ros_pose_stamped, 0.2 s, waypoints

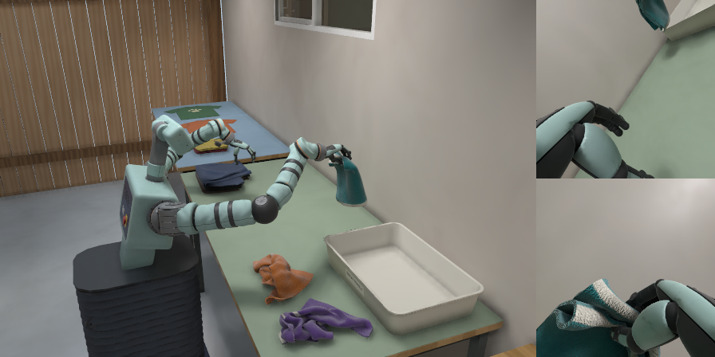R 772 -212 341, 61 0 -79, 79 0 61, 7, tips 13 32 104, 20 51 106, 3 52 106. L 538 265 223, 13 -4 -99, -92 36 -14, 62, tips 13 -2 105, 18 -76 105, 3 -77 105. Base. Camera -77 -1568 939, 34 86 -38, 93 -38 -3
right_pose: {position: {x: 0.7721, y: -0.2118, z: 0.3407}, orientation: {x: 0.670, y: 0.669, z: 0.229, w: 0.227}}
right_gripper: {position: 0.0071}
right_thumb: {thumb_x: 0.0126, thumb_y: 0.0320, thumb_z: 0.1035}
right_index: {index_x: 0.0196, index_y: 0.0511, index_z: 0.1061}
right_middle: {middle_x: 0.0033, middle_y: 0.0523, middle_z: 0.1059}
left_pose: {position: {x: 0.5383, y: 0.2651, z: 0.2229}, orientation: {x: -0.565, y: 0.823, z: -0.054, w: 0.042}}
left_gripper: {position: 0.0621}
left_thumb: {thumb_x: 0.0127, thumb_y: -0.0018, thumb_z: 0.1049}
left_index: {index_x: 0.0176, index_y: -0.0763, index_z: 0.1053}
left_middle: {middle_x: 0.0035, middle_y: -0.0767, middle_z: 0.1052}
base: {forward: 0.0000, left: 0.0000, turn_left: 0.000}

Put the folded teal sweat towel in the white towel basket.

right_pose: {position: {x: 0.7762, y: -0.2225, z: 0.3415}, orientation: {x: 0.668, y: 0.668, z: 0.233, w: 0.231}}
right_gripper: {position: 0.0005}
right_thumb: {thumb_x: 0.0165, thumb_y: 0.0588, thumb_z: 0.0897}
right_index: {index_x: 0.0162, index_y: 0.0293, index_z: 0.0959}
right_middle: {middle_x: 0.0041, middle_y: 0.0411, middle_z: 0.1007}
left_pose: {position: {x: 0.5384, y: 0.2655, z: 0.2227}, orientation: {x: -0.565, y: 0.822, z: -0.054, w: 0.042}}
left_thumb: {thumb_x: 0.0122, thumb_y: -0.0010, thumb_z: 0.1046}
left_middle: {middle_x: 0.0035, middle_y: -0.0767, middle_z: 0.1051}
base: {forward: 0.0000, left: 0.0001, turn_left: 0.000}
